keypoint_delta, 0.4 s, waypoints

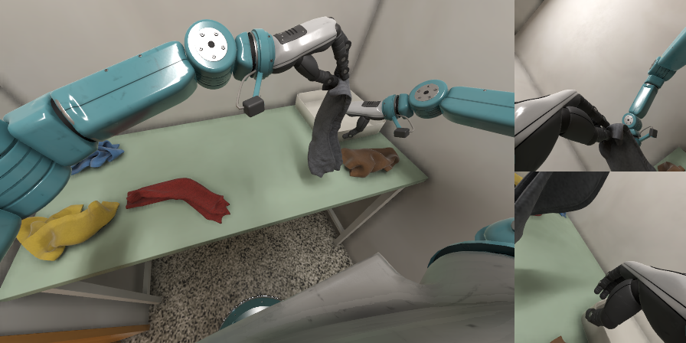R 273 398 479, -21 96 16, -76 -26 60, 30, tips 15 25 124, 21 69 125, 4 69 125. L 145 156 341, 73 65 23, -62 76 -19, 0, tips 15 -39 125, 22 -53 126, 4 -52 125. Base. Head -22 52. Camera 1305, 0 79 61, 100 0 0

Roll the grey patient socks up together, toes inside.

R499499500505502497499500503t500500500i500500500m500500500 L500500500500500500500500500t503470486i498521490m500508496 B501500500 E501500
